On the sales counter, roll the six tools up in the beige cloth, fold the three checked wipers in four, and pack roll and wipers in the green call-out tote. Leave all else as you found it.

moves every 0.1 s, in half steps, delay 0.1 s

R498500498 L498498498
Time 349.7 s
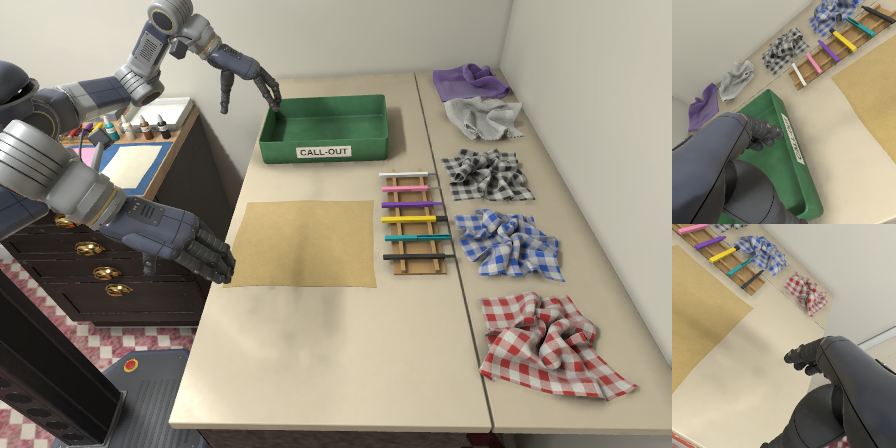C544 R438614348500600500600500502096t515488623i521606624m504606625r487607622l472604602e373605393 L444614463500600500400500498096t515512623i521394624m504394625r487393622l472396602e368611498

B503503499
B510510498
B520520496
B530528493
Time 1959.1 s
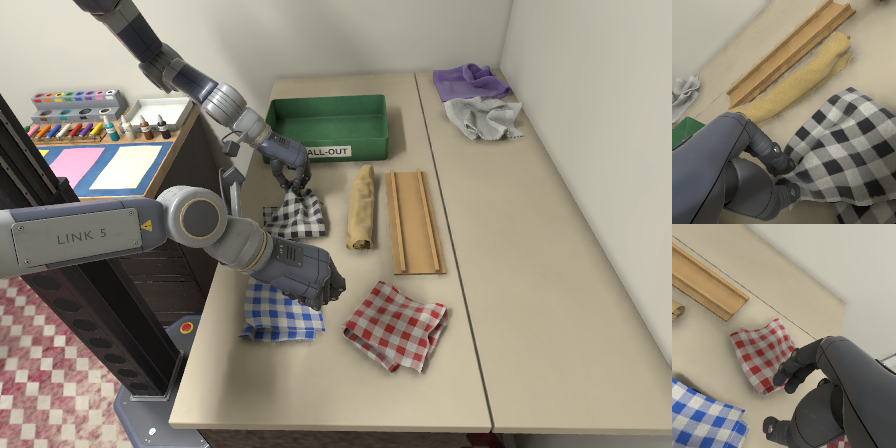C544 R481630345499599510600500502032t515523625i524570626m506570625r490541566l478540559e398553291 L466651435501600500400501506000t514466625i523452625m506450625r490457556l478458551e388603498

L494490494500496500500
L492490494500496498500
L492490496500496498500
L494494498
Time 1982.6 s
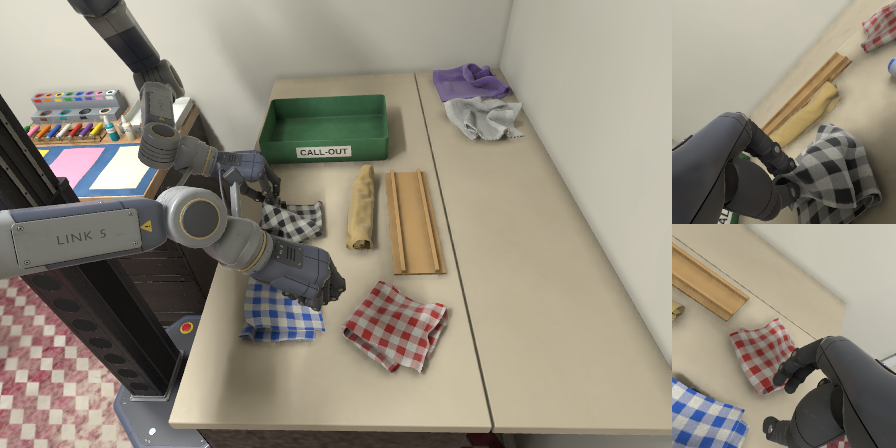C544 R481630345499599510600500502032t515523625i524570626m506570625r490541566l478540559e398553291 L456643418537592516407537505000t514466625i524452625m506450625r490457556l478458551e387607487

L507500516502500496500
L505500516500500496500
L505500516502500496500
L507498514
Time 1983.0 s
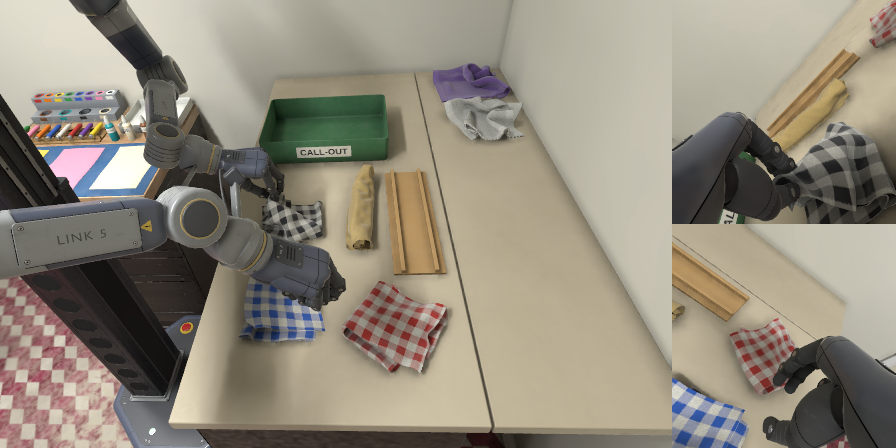C544 R481630345499599510600500502032t515523625i524570626m506570625r490541566l478540559e398553291 L458643422540590518408539506000t514466625i524452625m506450625r490457556l478458551e388606489

L507500514502500498500
L505500516
L505500516502502496500e500496512
L507500514
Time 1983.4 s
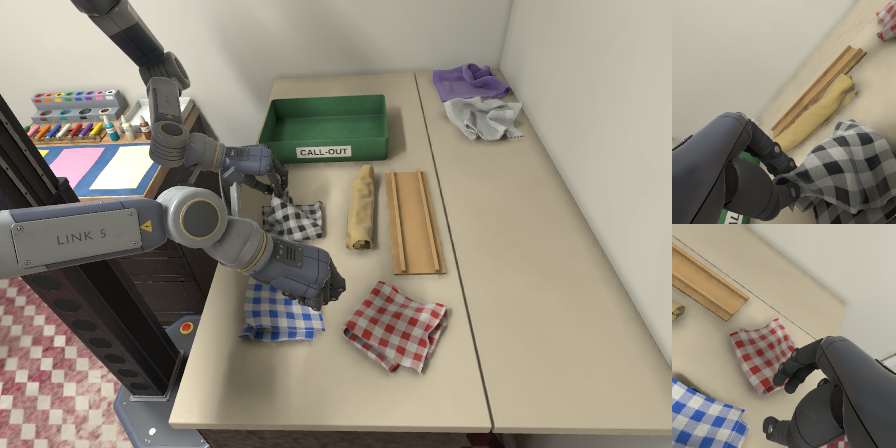C544 R481630345499599510600500502032t515523625i524570626m506570625r490541566l478540559e398553291 L459643425541589519409541506000t514466625i524452625m506450625r490457556l478458551e389605492

L505500514500500498500
L505500514500500498500
L504500510502500498500
L502500508
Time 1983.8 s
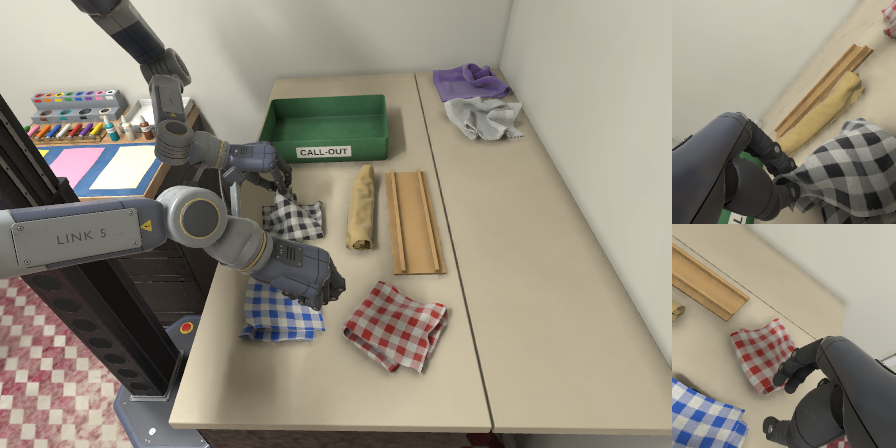C544 R481630345499599510600500502032t515523625i524570626m506570625r490541566l478540559e398553291 L461643427543588519410542507000t514466625i524452625m506450625r490457556l478458551e389604494

L500498504500500498500
L498498502
hold
hold
L498502502
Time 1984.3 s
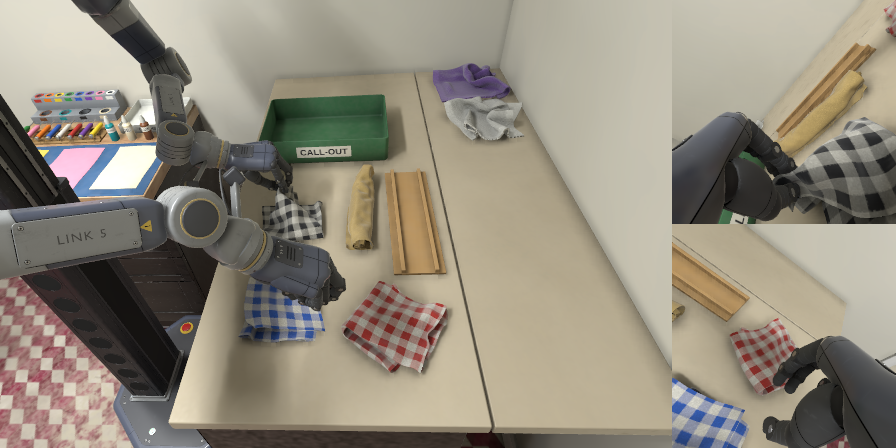C544 R481630345499599510600500502032t515523625i524570626m506570625r490541566l478540559e398553291 L462643428544588520410543507000t514466625i524452625m506450625r490457556l478458551e390604495

L496504502498500502500
L494506500
L494506500498500502500
L492508500496500502500
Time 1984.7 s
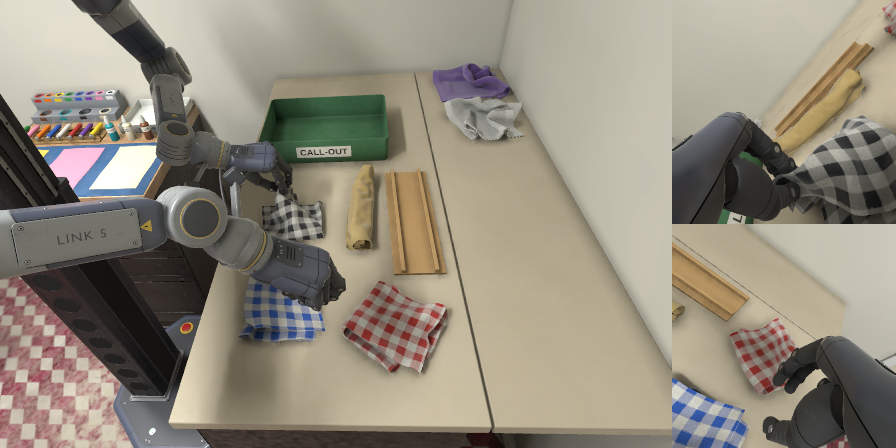C544 R481630345499599510600500502032t515523625i524570626m506570625r490541566l478540559e398553291 L461644428543588519410542507000t514466625i524452625m506450625r490457556l478458551e390604495

L492510502496502502500
L494512502496502502500
L494512502496500502500
L492510500498500502500
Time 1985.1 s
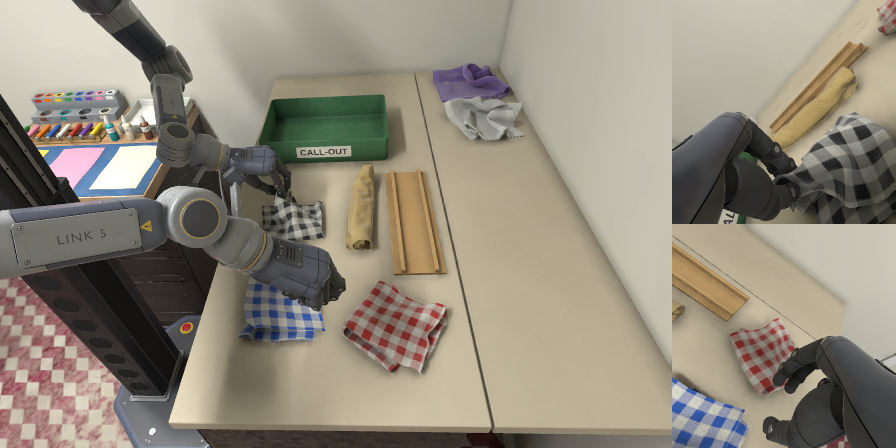C544 R481630345499599510600500502032t515523625i524570626m506570625r490541566l478540559e398553291 L460646427542589516409541507000t514466625i524452625m506450625r490457556l478458551e390603496

L492510500496500504500
L494510500496500506500
L494508502496500508500
L494508502494500510500
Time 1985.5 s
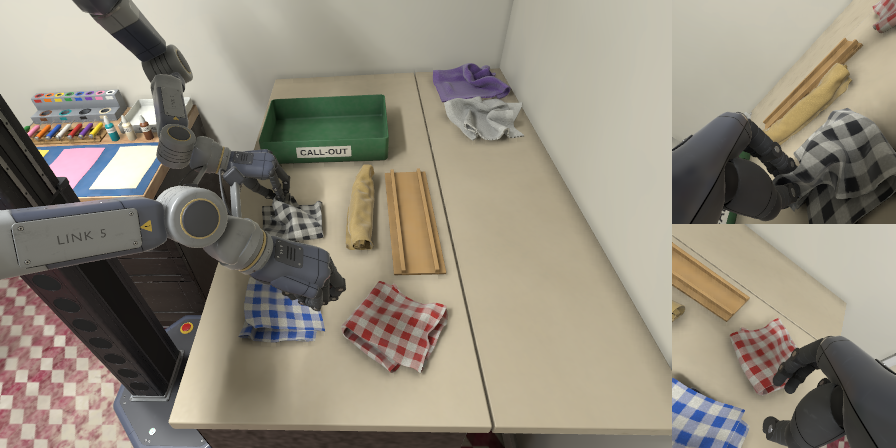C544 R481630345499599510600500502032t515523625i524570626m506570625r490541566l478540559e398553291 L459649427539591514408538505000t514466625i524452625m506450625r490457556l478458551e390603497

L496508502494500510500
L496508502496500510500
L496508502496500510500
L496508502494500508500
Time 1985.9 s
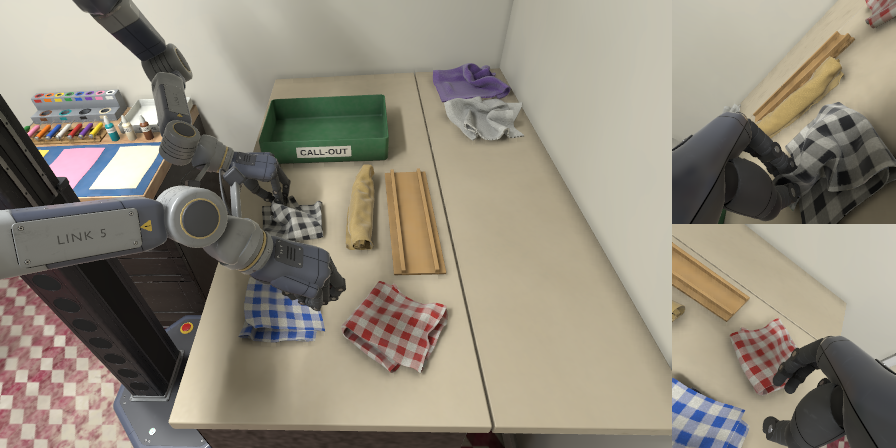C544 R481630345499599510600500502032t515523625i524570626m506570625r490541566l478540559e398553291 L458651427532594510405531504000t514466625i524452625m506450625r490457556l478458551e390602497

L496506502494500508500
L496506502496500510500
L498504502496500510500
L498502500496500510500
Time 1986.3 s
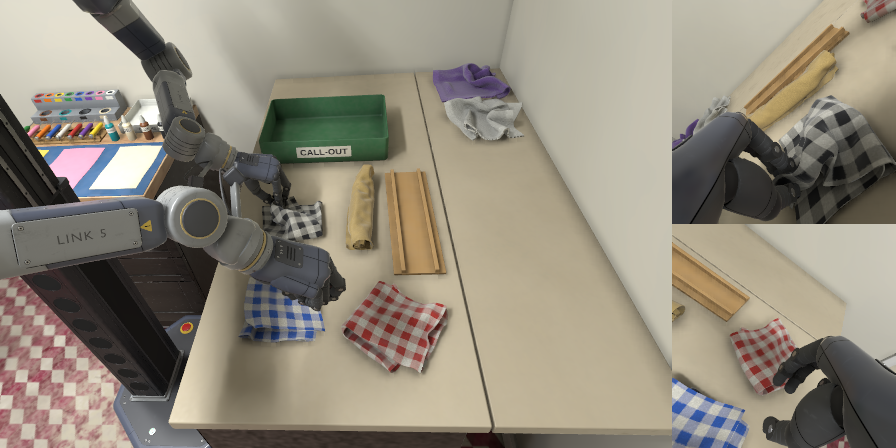C544 R481630345499599510600500502032t515523625i524570626m506570625r490541566l478540559e398553291 L457653427525597506403525503000t514466625i524453625m506450625r490457556l478458551e389602498

L498502500496500510500
L498502502496500510500
L500502504498500510500
L500504502498500510500
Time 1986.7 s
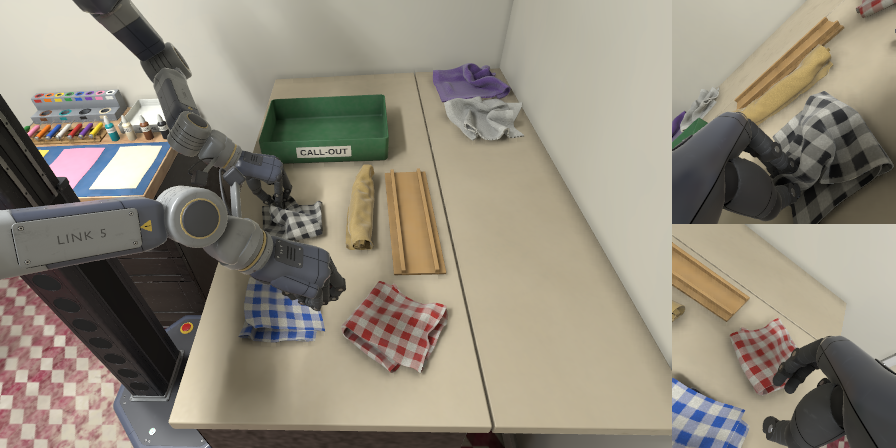C544 R481630345499599510600500502032t515523625i524570626m506570625r490541566l478540559e398553291 L457654427517599503401517502000t514466625i524453625m506450625r490457556l478458551e389602498

L500502500496500510500
L500502502496500508500
L500502502498500508500
hold
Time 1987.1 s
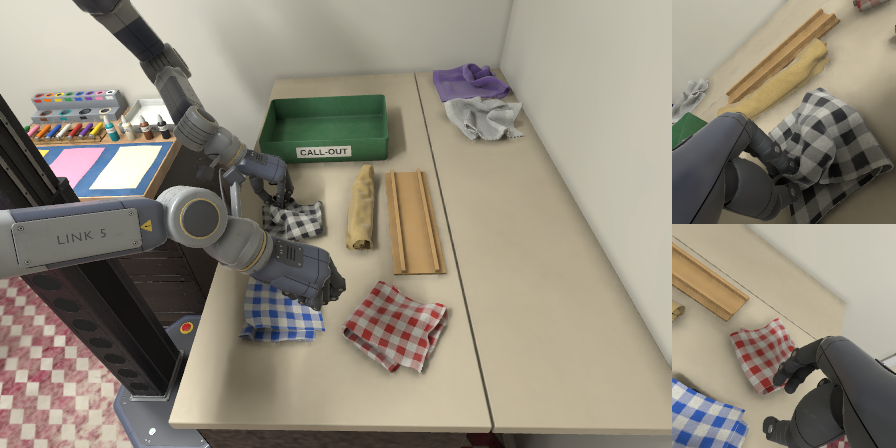C544 R481630345499599510600500502032t515523625i524570626m506570625r490541566l478540559e398553291 L457655427510599501401510502000t514466625i524453625m506450625r490457556l478458551e389603498

L498502502500500504500
hold
hold
hold
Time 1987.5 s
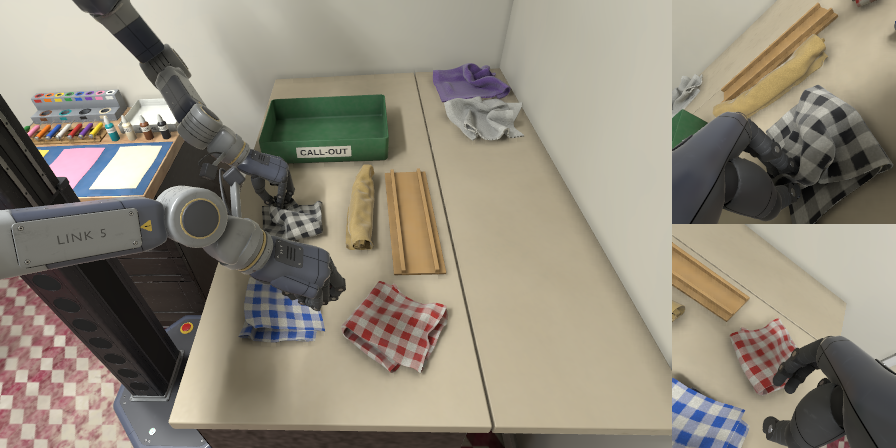C544 R481630345499599510600500502032t515523625i524570626m506570625r490541566l478540559e398553291 L457655427507600500400507502000t514466625i524453625m506450625r490457556l478458551e389603497

hold
Lt502484495i498504498m499505497l500500501
Lt501500499i502485503m500488501r500500503l500500503
L500500502t501519500i503470502m500472501r500502505l501502506
L500500502500500502500t501526500i502463501m500469500r500503508l501502507
L500500502t500525500i500474498l501502505
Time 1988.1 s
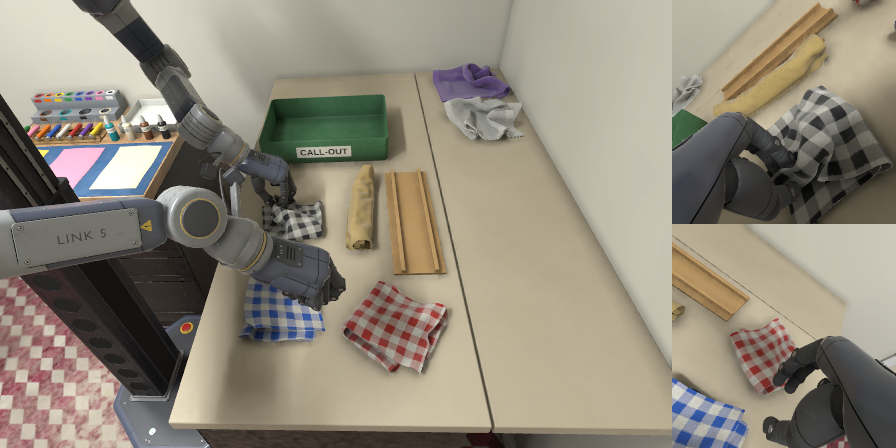C544 R481630345499599510600500502032t515523625i524570626m506570625r490541566l478540559e398553291 L457655427507600500400507502012t515467624i525440627m506440626r490457559l478459553e389603497

Li498488498m500487499r500501505l501501503
L500500502t500504500r500500502
Lt500501500r500500502l500500501
L500500502498500502500
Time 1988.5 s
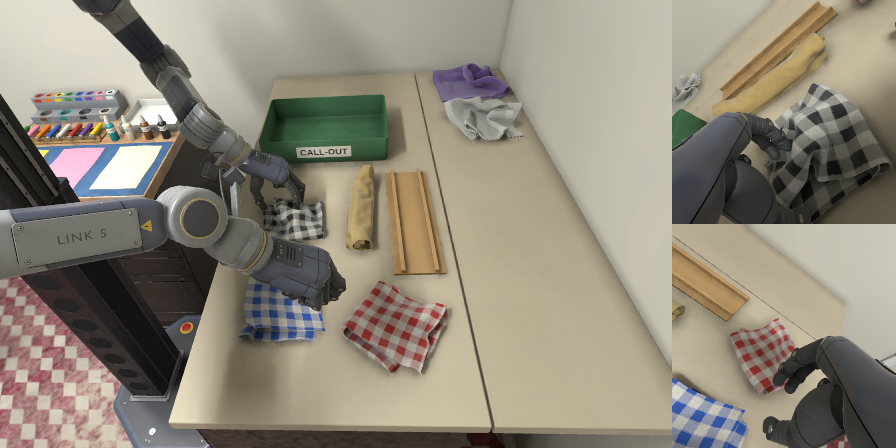C544 R481630345499599510600500502032t515523625i524570626m506570625r490541566l478540559e398553291 L458655427506600500400506502062t515492624i524415626m506415625r490460565l479461559e389603497

hold
L500500502
hold
L500498500500500502500
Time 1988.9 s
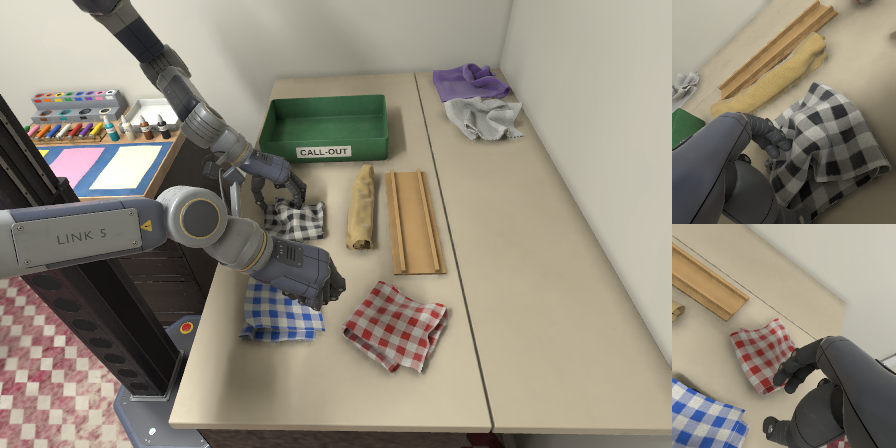C544 R481630345499599510600500502032t515523625i524570626m506570625r490541566l478540559e398553291 L458655427505600499400505502062t515492624i524415626m506415625r490460566l478461559e389603497

L500498502
L500500502e494504492
hold
hold
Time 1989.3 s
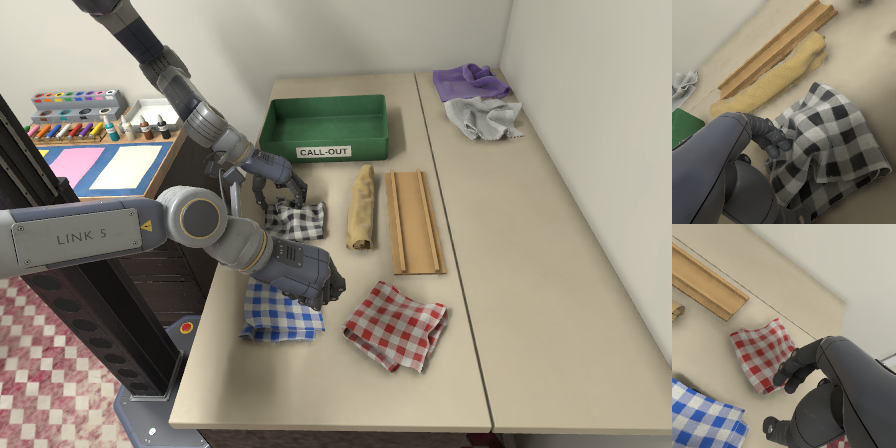C544 R481630345499599510600500502032t515523625i524570626m506570625r490541566l478540559e398553291 L458655427504600500400504502062t515492624i524415626m506415625r490460566l478461559e388603496

L500500502500500502500
hold
L500500502
hold
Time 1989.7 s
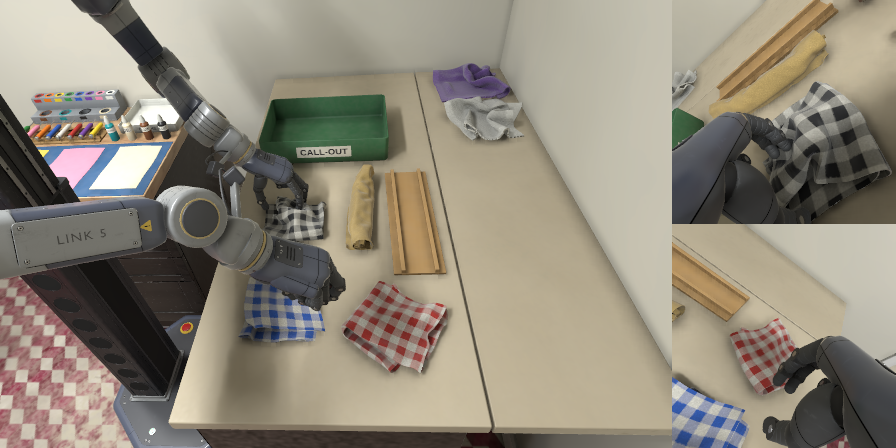C544 R481630345499599510600500502032t515523625i524570626m506570625r490541566l478540559e398553291 L459655427503600500400503501062t515492624i524415626m506415625r490460566l478461559e388604495

hold
L500500502500500502500
hold
hold
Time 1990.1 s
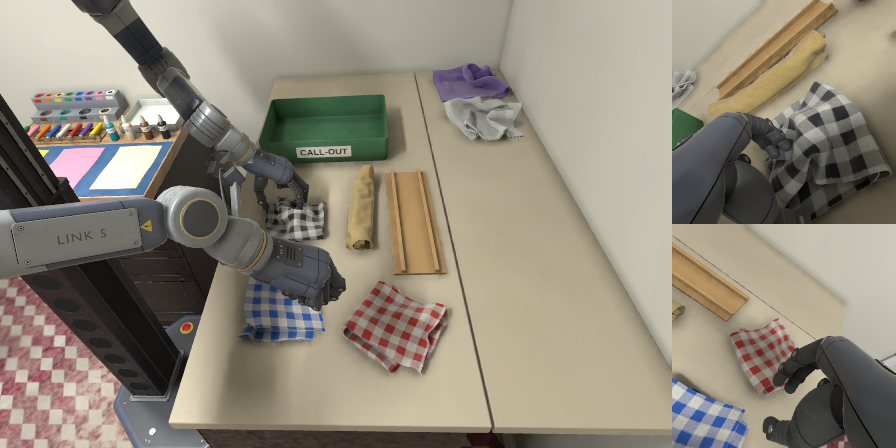C544 R481630345499599510600500502032t515523625i524570626m506570625r490541566l478540559e398553291 L459656427502600500400502501062t515492624i524415626m506415625r490460566l478461559e388604495

L500500502
hold
hold
hold
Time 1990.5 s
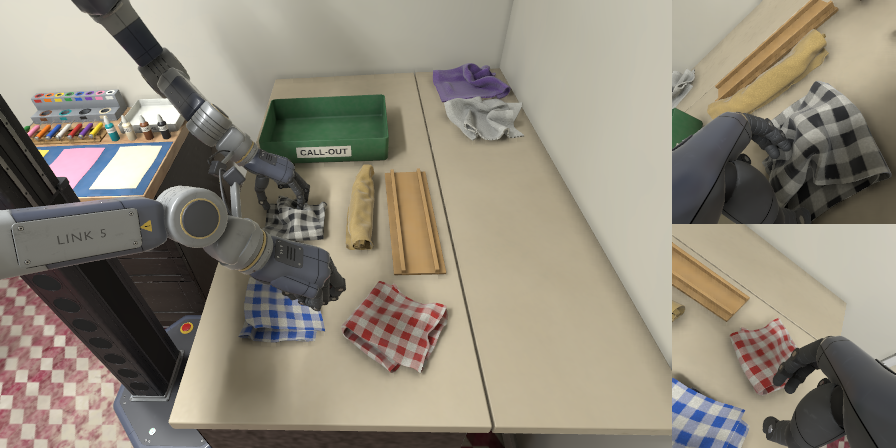C544 R481630345499599510600500502032t515523625i524570626m506570625r490541566l478540559e398553291 L459656427502600500400502502062t515492624i524415626m506415625r490460566l478461559e388604494

L498498502
L498496502
L498492502
L498488500
L496488500
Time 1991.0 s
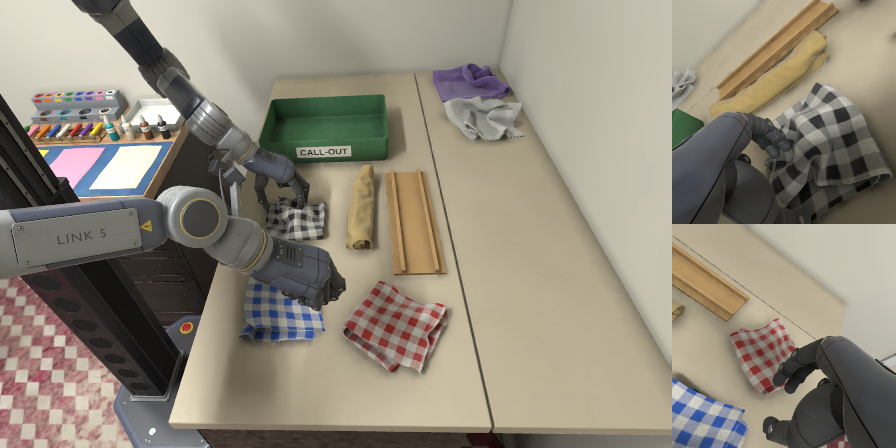C544 R481630345499599510600500502032t515523625i524570626m506570625r490541566l478540559e398553291 L459654427502600500400502501062t515492624i524415626m506415625r490460566l478461559e388604494

L496488500
L498486502
L498486502
L500486506500502500500
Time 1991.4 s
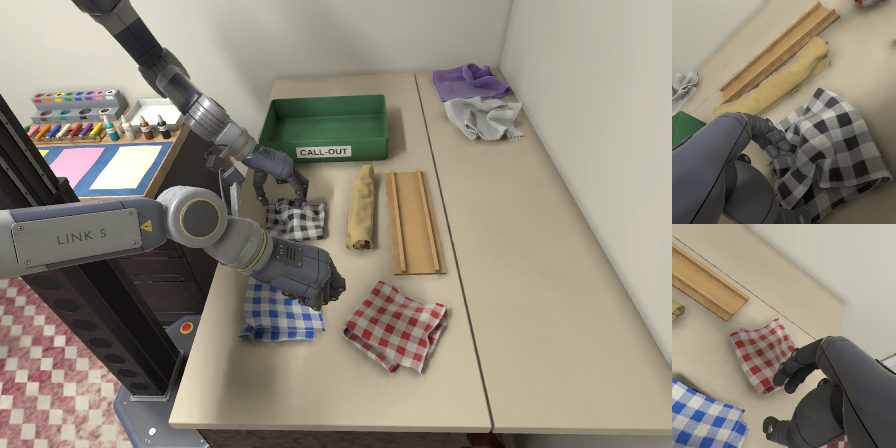C544 R481630345499599510600500502032t515523625i524570626m506570625r490541566l478540559e398553291 L459652427502600500400502501062t515492624i524415626m506415625r490460566l478461559e388604494

L502484508500504500500
L502482510500506500500
L502482510500508500500
L504482512500510500500
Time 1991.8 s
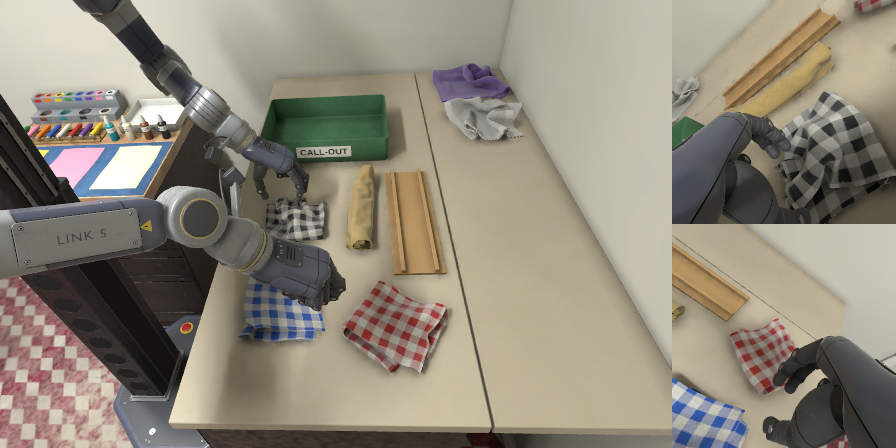C544 R481630345499599510600500502032t515523625i524570626m506570625r490541566l478540559e398553291 L460648428502600500400502505062t515492624i524415626m506415625r490460566l478461559e389603496

L504482512500510502500
L504482512500510502500
L502482512500510500500
L504482512500508500500
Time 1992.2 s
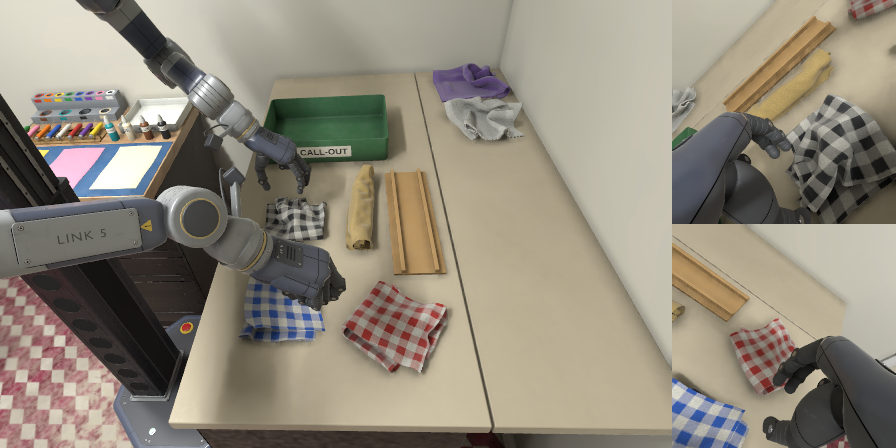C544 R481630345499599510600500502032t515523625i524570626m506570625r490541566l478540559e398553291 L461645431501600500401501513062t515492624i524415626m506415625r490460566l478461559e391601500

L504482512500508500500
L502484512500508500500
L502486510500508502500
L502488508500506502500
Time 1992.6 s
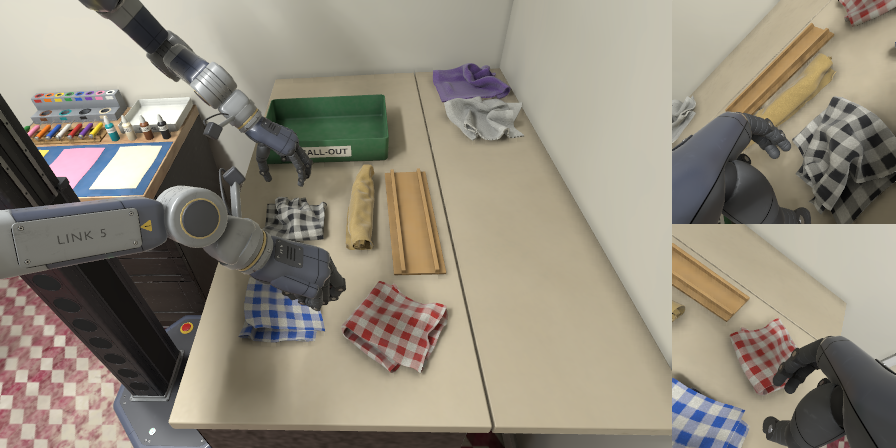C544 R481630345499599510600500502032t515523625i524570626m506570625r490541566l478540559e398553291 L462641433500600500402500520062t515492624i524415626m506415625r490460566l478461559e393598505

L500492506500504500500
hold
hold
hold
L498498498500504500500t500491500i500508500m500508500
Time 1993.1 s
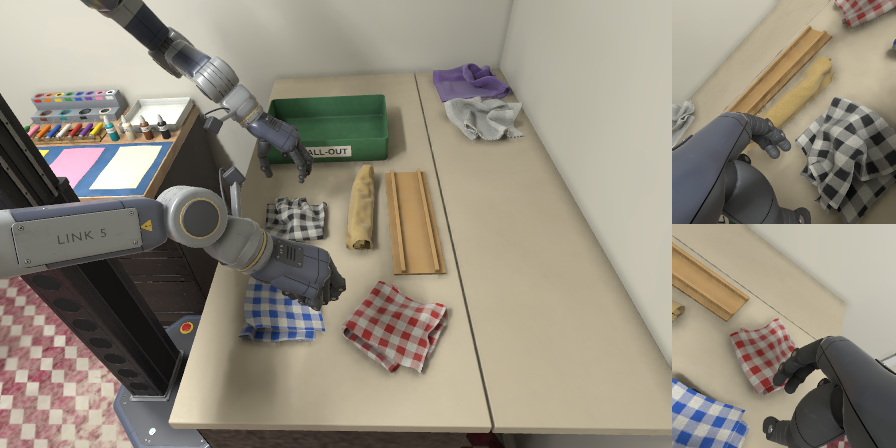C544 R481630345499599510600500502032t515523625i524570626m506570625r490541566l478540559e398553291 L462640434500600500402500522062t515492624i524415626m506415625r490460566l478461559e393597506

L500498494500508500500t500487500i500512500m500512500
L500500490500516500500i500512500m500512500
L501500486500522500500t500499500i500501500m500501500
L503498480500528500500t500494499i499503499m500503499r500500499l501500499
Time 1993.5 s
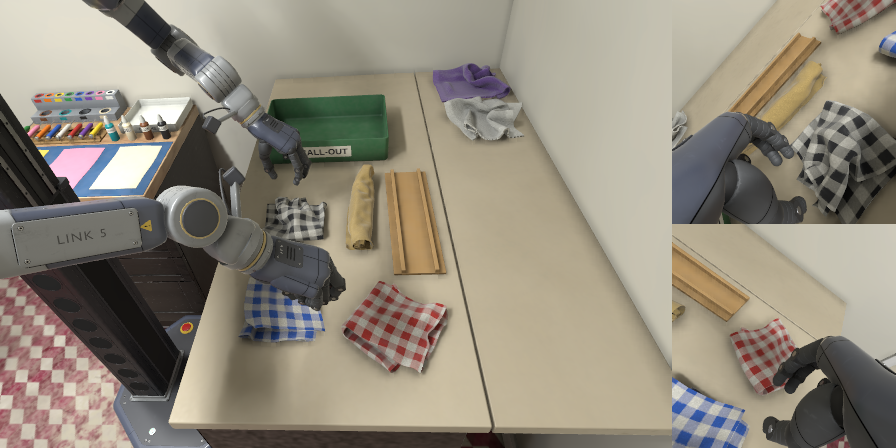C544 R481630345499599510600500502032t515523625i524570626m506570625r490541566l478540559e398553291 L463640432500600500405500531039t515480624i524426626m506426625r490460566l478461559e395596507

L501498476498532500500t500498500i500503500m500504500r500500499l501500500
L501498476498532498500i500505500m500505500r501500500
L503500476500532500500t500499500i500501500m500500501r500500501
L503500474500534500500t501491498i499504499m500503499r500500498l500500499
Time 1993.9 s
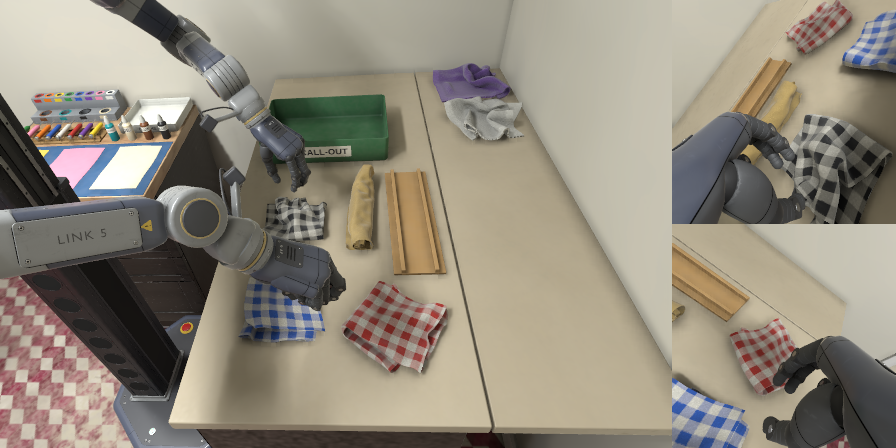C544 R481630345499599510600500502032t515523625i524570626m506570625r490541566l478540559e398553291 L464639427500600500415500552034t515478624i524429625m506429625r490460566l479461559e402591509

L503498474498534500500t500498500i500502500m500501500r499500500l499500500
L501498476498532500500t501493499i500505500m500505499r500500498l500500499
L501500476500532500500t500504501i500499500m500499500r500500501l500500501
L501500476500532500500i500498500e550462498
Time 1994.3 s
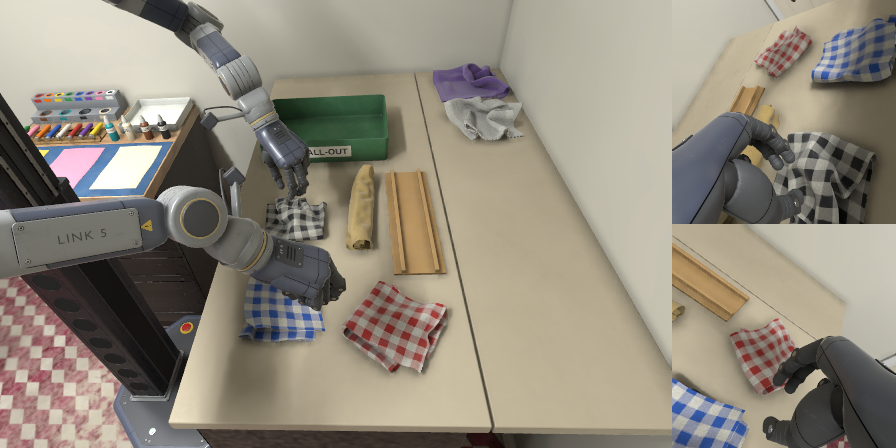C544 R481630345499599510600500502032t515523625i524570626m506570625r490541566l478540559e398553291 L465640421500600500431500573026t516473623i524433625m506432625r490460565l478461559e411585511

L501500476498532500500m500498501e548462496
L501504478498530500500e542468492
L501506480500528498500
L501508482500528498500
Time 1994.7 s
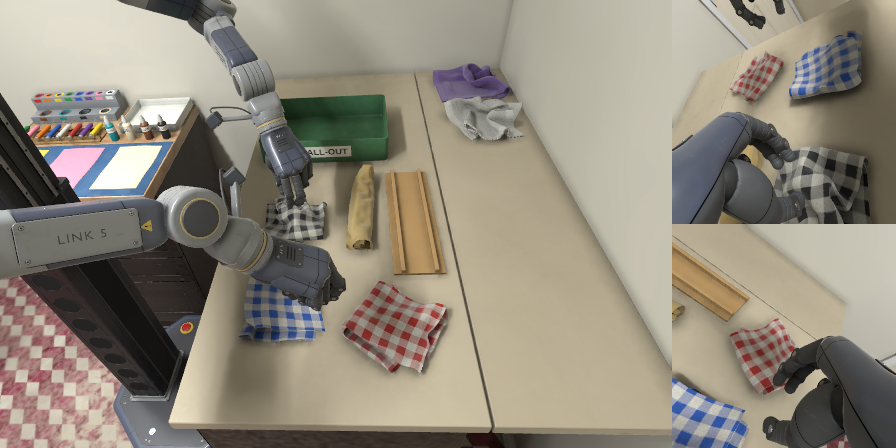C544 R481630345499599510600500502032t515523625i524570626m506570625r490541566l478540559e398553291 L466640415500600500451500587032t515477624i524430625m506430625r490460566l478461560e422577509

L499510484500528500500
L499510484500526500500
L499510484500526500500
L501510484500526500500
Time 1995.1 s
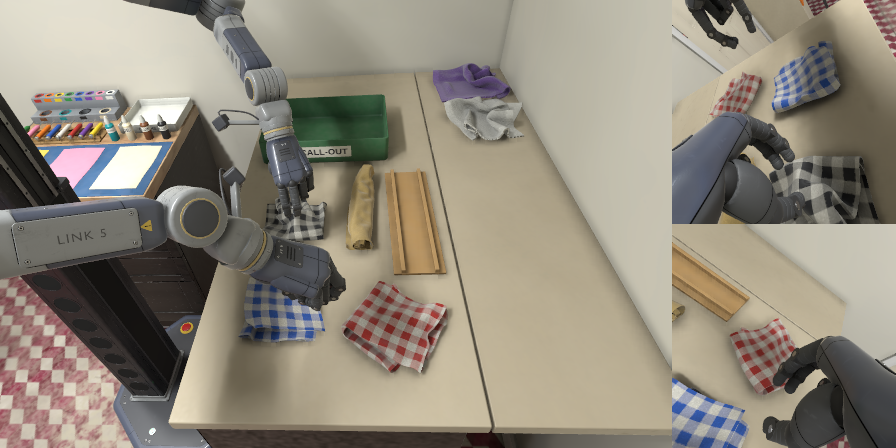C544 R481630345499599510600500502032t515523625i524570626m506570625r490541566l478540559e398553291 L466643411500600500470500595032t515477624i524430625m506430626r490460566l478461560e428573506

L499512484500526500500
L499512482500526500500
L499510482500526500500
L499508486500524500500
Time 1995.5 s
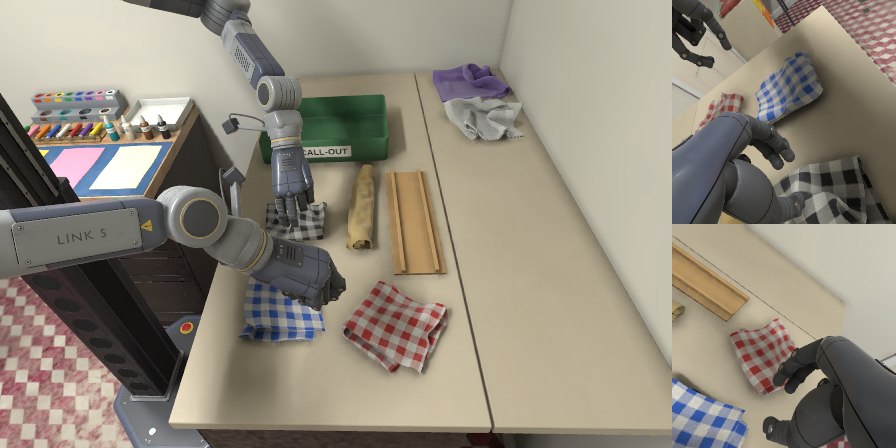C544 R481630345499599510600500502032t515523625i524570626m506570625r490541566l478540559e398553291 L466646407500600501490499599032t515477624i524430625m506430626r490460566l478461560e432573500

L498508490500520500500e511502478
L498506492500514500500e509500482
L498502496500508500500e504502488
L498500500500504500500e502502494
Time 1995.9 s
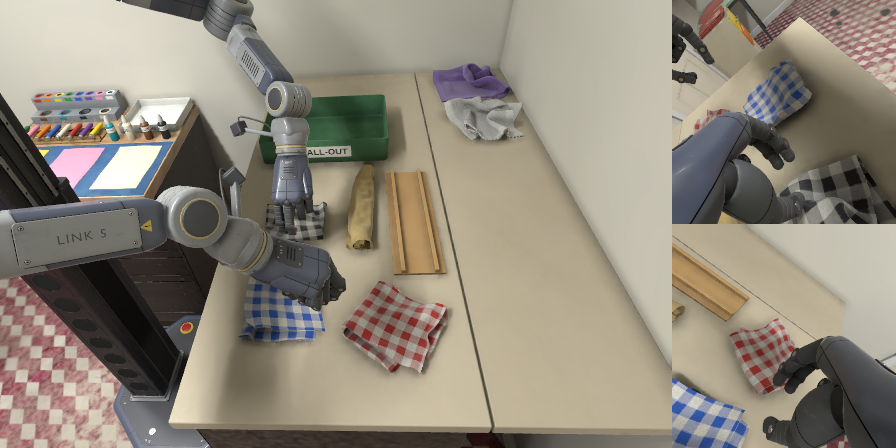C544 R481630345499599510600500502032t515523625i524570626m506570625r490541566l478540559e398553291 L467647404500600501504499600032t515477624i524430625m506430626r490460566l478461560e435574495

Le500500498
hold
hold
L496502502
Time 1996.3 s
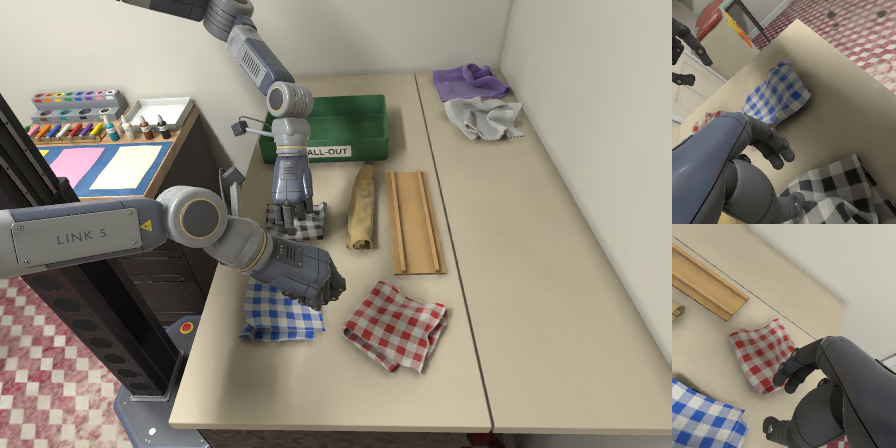C544 R481630345499599510600500502032t515523625i524570626m506570625r490541566l478540559e398553291 L467647404500600501505499600032t515477624i524430625m506430626r490460566l478461560e435574495

L496506500
L498510498
L498510498
L496512498
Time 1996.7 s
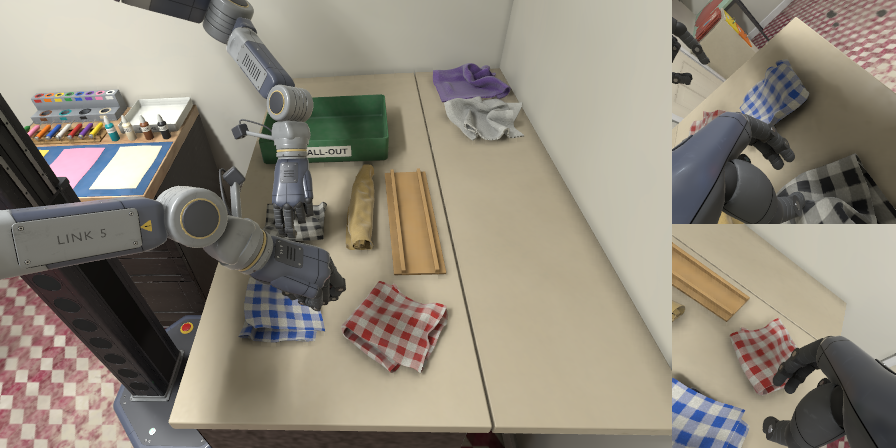C544 R481630345499599510600500502032t515523625i524570626m506570625r490541566l478540559e398553291 L466649404500600501505499600032t515477624i524430625m506430626r490460566l478461560e435575494

L496512498
L496512498
L498512500
L498510500
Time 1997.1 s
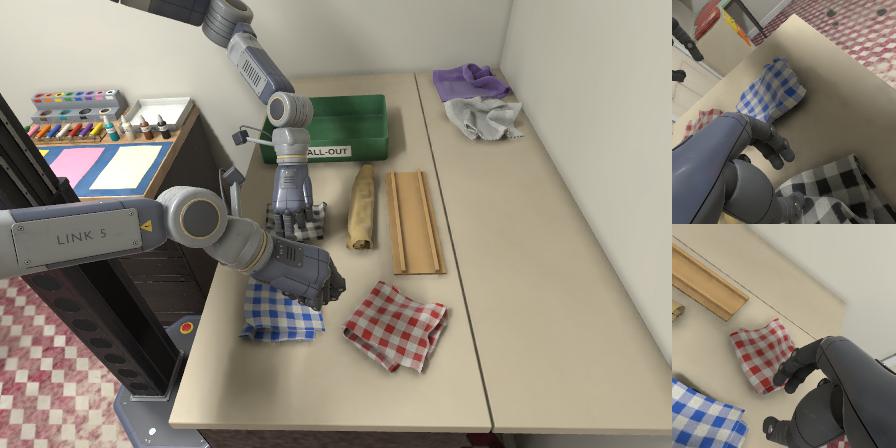C544 R481630345499599510600500502032t515523625i524570626m506570625r490541566l478540559e398553291 L466652403500600501505499600032t515477624i524430625m506430626r490460566l478461560e434577493

L496508502
L498506504498500498500
L498506504
L498506504500500500500
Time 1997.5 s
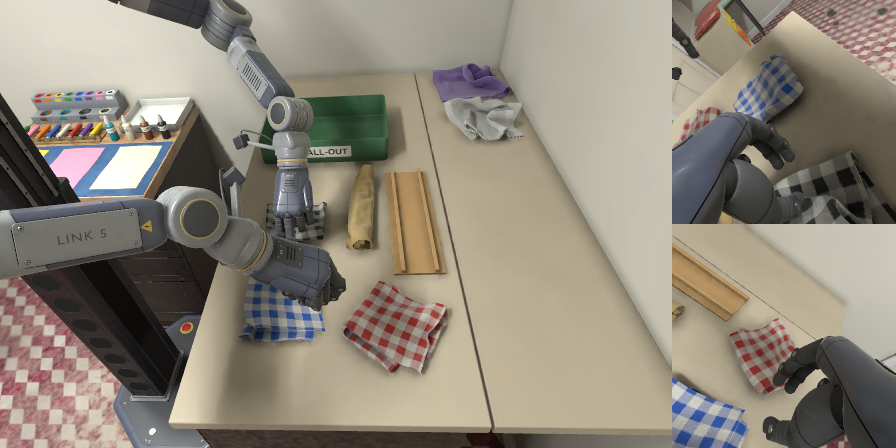C544 R481630345499599510600500502032t515523625i524570626m506570625r490541566l478540559e398553291 L466654403501600500505500600032t515477624i524430625m506430626r490460566l478461560e433578492

L498508504
L498508502
L498506502
L498504504
